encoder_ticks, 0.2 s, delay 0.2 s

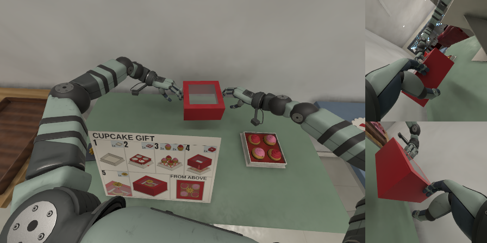R joints 87 46 83 89 13 -14 -99, 603 -70 184, 27 45 -85, 42 74 53, 50, tips 12 8 104, 20 70 105, 5 71 105, -8 34 55. L joints 92 40 76 58 35 -72 -132, 560 162 185, -5 -54 -84, 7 84 -54, 50, tips 13 -8 105, 20 -71 106, 5 -71 105, -8 -34 56. Torso joints 785. Base. Head 14 55. Camera 127 18 657, 55 14 -82, 24 -97 0
3035,2571,2988,3065,2193,1883,923,50,12,8,104,20,70,105,5,71,105,-8,34,55,3095,2503,2912,2704,2444,1226,549,50,13,-8,105,20,-71,106,5,-71,105,-8,-34,56,785,0,0,2048,2207,2673

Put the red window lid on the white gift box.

3037,2565,2988,3067,2194,1881,922,57,12,8,104,24,84,104,5,71,105,-8,34,55,3097,2499,2910,2706,2446,1232,552,55,13,-9,105,20,-71,106,4,-81,105,-8,-34,56,785,2,-5,2035,2206,2671
